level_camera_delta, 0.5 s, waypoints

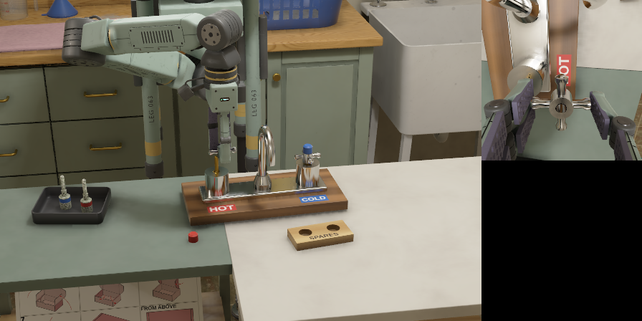R -48 673 1453, -1 100 -1, 18 -1 -98, 55. Camera 838, -1 44 90, 100 2 0

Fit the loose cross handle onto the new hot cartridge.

R485516549501500500489
